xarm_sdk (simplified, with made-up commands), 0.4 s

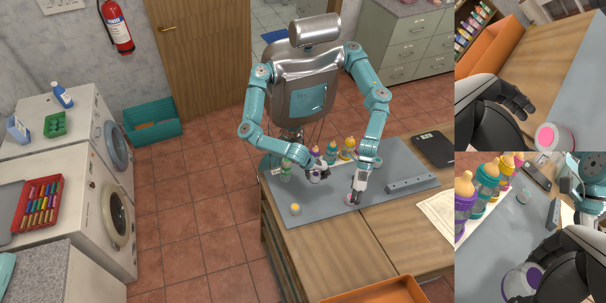R 557 -157 999, 0 -2 -100, 16 99 -1, 40, tips 15 19 124, 20 74 125, 4 74 125. L 659 -18 940, 0 0 -100, -87 50 0, 59, tips 16 -10 124, 21 -84 126, 4 -84 125. Base. Camera 1177 -623 2063, -64 10 -76, 26 96 -9
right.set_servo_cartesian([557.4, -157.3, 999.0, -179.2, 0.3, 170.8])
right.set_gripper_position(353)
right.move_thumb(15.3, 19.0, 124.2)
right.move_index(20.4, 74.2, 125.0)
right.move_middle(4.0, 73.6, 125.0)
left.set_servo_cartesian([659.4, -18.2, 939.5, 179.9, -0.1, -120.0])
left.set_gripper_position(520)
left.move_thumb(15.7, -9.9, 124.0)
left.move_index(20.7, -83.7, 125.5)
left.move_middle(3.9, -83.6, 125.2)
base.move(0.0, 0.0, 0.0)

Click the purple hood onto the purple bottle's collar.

right.set_servo_cartesian([487.4, -120.0, 1049.2, -179.1, 0.4, 156.3])
right.set_gripper_position(222)
right.move_thumb(19.3, 59.3, 109.1)
right.move_index(19.9, 46.2, 116.1)
right.move_middle(4.7, 58.8, 120.2)
left.set_servo_cartesian([659.4, -18.1, 939.5, 179.9, 0.0, -120.0])
left.set_gripper_position(518)
left.move_thumb(16.1, -9.2, 124.0)
left.move_index(21.1, -83.4, 125.5)
left.move_middle(3.9, -83.4, 125.2)
base.move(-0.2, -0.2, 0.0)
